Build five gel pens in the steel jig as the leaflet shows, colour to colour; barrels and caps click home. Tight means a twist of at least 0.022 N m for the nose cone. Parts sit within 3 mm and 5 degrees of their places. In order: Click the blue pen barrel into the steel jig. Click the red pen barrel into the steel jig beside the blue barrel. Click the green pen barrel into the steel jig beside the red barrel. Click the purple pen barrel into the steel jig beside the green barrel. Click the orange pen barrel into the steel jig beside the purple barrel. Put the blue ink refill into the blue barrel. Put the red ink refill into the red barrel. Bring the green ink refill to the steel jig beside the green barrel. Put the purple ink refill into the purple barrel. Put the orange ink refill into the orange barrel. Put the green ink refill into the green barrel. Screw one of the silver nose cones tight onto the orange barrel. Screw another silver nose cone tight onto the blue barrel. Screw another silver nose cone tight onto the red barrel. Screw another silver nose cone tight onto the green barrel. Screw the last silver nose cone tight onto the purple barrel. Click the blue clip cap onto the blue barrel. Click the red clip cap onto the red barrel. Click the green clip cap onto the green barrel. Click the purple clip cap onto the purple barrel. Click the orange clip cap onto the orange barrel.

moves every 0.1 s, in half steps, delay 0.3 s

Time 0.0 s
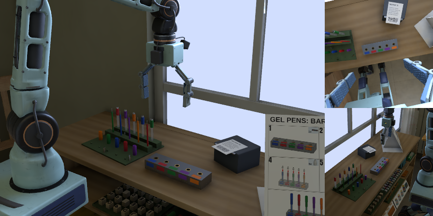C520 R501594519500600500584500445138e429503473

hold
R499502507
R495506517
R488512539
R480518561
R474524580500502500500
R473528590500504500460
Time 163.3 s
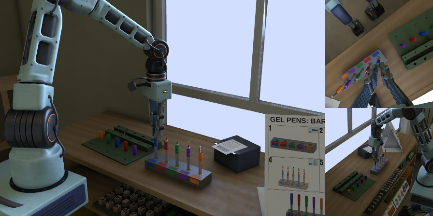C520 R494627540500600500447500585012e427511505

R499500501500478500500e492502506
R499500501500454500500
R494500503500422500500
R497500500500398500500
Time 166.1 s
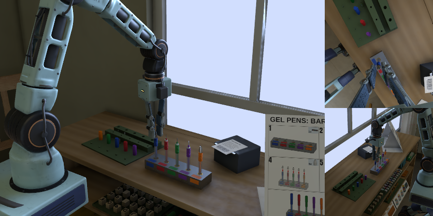C520 R492627539500600500572500569019e440507488

R500500500500384500500
R500500500500388500500
R500500500500416500500
R500500500500450500500
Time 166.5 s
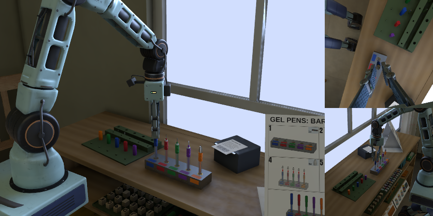C520 R492627539500600500494500600019e442507486

R499500499500468500500e519502483
R501500499500474500500e534506467
R501500499500482500500
hold
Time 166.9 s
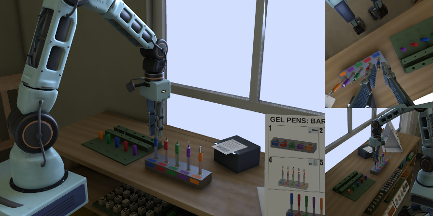C520 R492627539500600500436500577019e444508485

hold
hold
hold
R501500499500500500481
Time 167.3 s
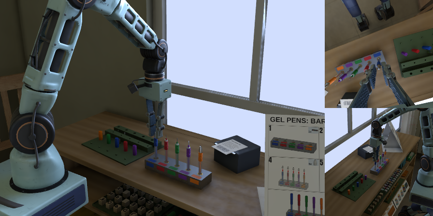C520 R492627539500600500426500568019e448508480

hold
hold
hold
hold
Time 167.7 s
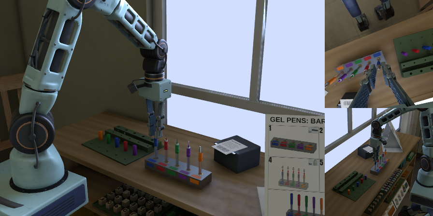C520 R492627539500600500426500568019e448508480

hold
hold
hold
hold
hold
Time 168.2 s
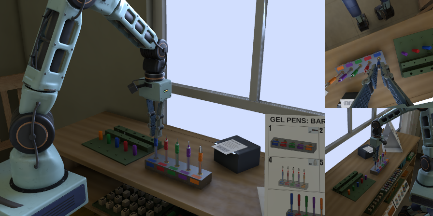C520 R492627539500600500426500568011e448508480

R500500500500504500500
R500500500500524500500
R500500500500550500500
R499500501500582500500
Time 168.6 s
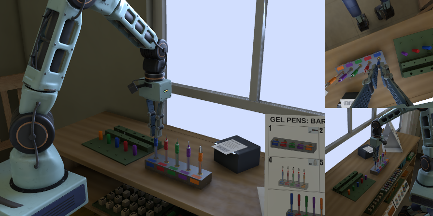C520 R492627539500600500426500568010e448508480

R499500501500604500500
R500500500500614500500
R500500500500612500500
R500500500500584500500
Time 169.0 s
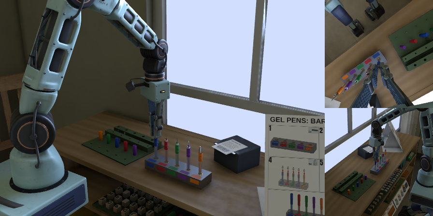C520 R492627539500600500455500589010e447508481

R500500500501554499500
R500500500501540499500
R500500500500538500500
R501500501500538500500
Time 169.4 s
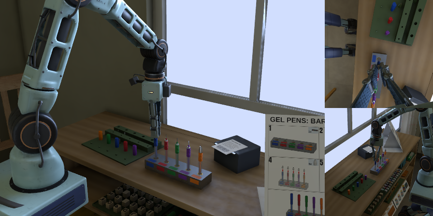C520 R492627539500600500530500595010e445508483

R501500501500544500500
R500500500500570500500
R500500500501600499500
R500500500501612499500
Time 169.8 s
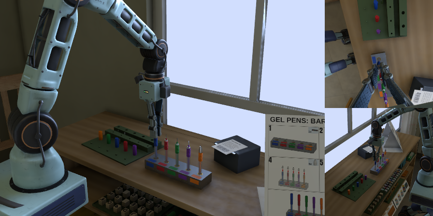C520 R492627539500600500557500582010e444508484

R500500500500610500500
R501500501500584500500
R501500501500554500500
R500500500501542499500
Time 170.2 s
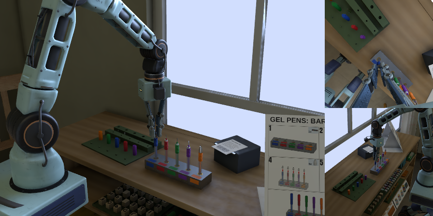C520 R492627539500600500595500530010e442508486

R500500500501540499500
R500500500500538500500
R500500500500542500500
R500500500500570500500
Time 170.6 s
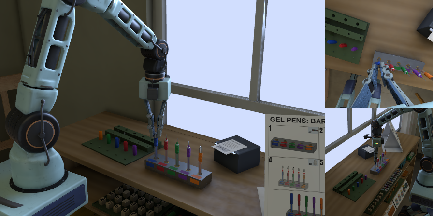C520 R492627539500600500598500481010e442508487

R500500500500600500500
R500500500500614500500
R500500500500616500500
R500500500500616500500
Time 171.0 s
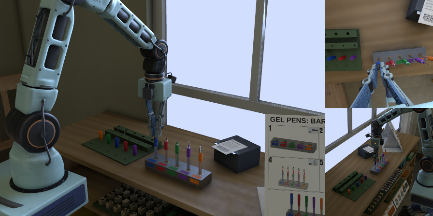C520 R492627539500600500583500445010e441508488

R500500500500616500500
R500500500500616500500
R500500500500616500500
R500500500500616500500
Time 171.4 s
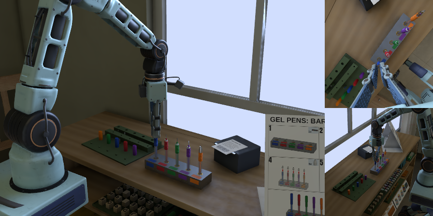C520 R492627539500600500513500401010e439508490

R500500500500616500500
R500500500500618500500
R500500500500612500500e496500504
R500500500500584500500
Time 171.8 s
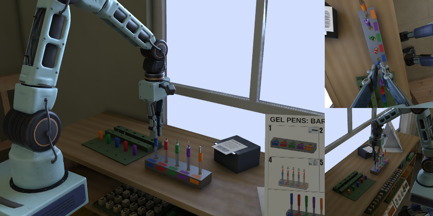C520 R492627539500600500432500426010e437508492

R500500500500556500500
R500500500500540500500
R500500500500538500500
R500500500500538500500
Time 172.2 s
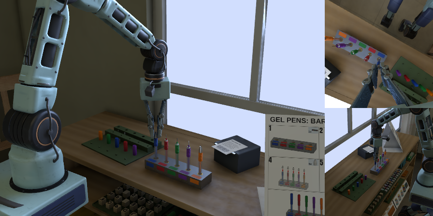C520 R492627539500600500400500495010e436508493

R500500500500544500500
R500500500501570499500
R500500500501594499500
R500502500500580500500e485504519
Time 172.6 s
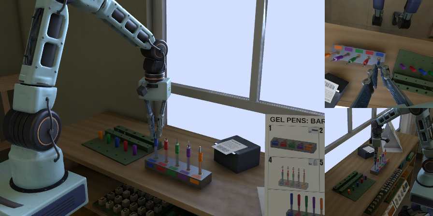C520 R492627539500600500403500525010e435508494

R500502500499552501500e470510538
R499502501500536500500e456516555
R499500501500524500500e462512543
hold
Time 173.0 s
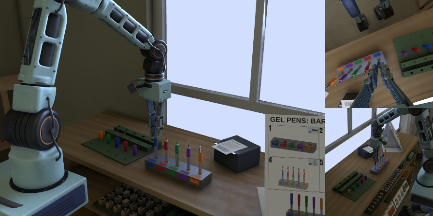C520 R493627539500600500432500573010e433508496

hold
R500500500500500500510
R500500500500500500509
hold
